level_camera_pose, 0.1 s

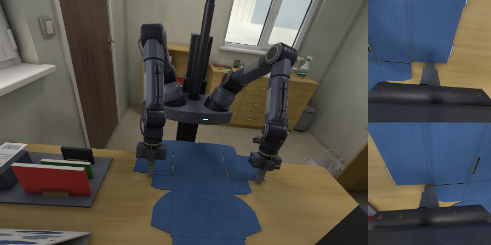R -66 546 475, 0 96 -29, 100 0 2, 0. L 381 547 487, 0 98 -21, 100 0 2, 0. Base. Camera 560, 7 53 85, 99 -12 0
R484636369500596471600500502000 L595637372500598479600500502000 B500500500

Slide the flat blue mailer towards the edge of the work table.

R483633367501596471600500502000 L597634370500598479600500502000
